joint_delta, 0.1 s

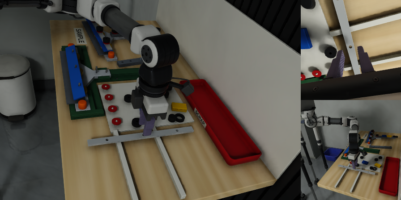R joints -34 83 90 105 96 91 -71, 706 -161 50, -1 -1 -100, 0 -100 1, 30. Torso joints 638. Base. Camera 512 -601 536, 31 71 -64, 95 -29 15

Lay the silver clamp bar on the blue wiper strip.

R500495506499506495501500 B500500500
